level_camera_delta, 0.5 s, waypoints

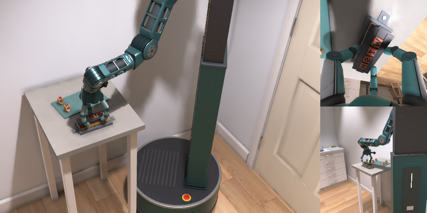R -229 1152 1282, 5 99 -11, 46 -12 -88, 66, tips 0 -44 154, 31 18 152, -37 21 153. Base. Camera 2005, 3 64 76, 100 -4 0

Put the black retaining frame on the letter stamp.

R500502500510500503486t500512498i494496498m502499500 B500500500
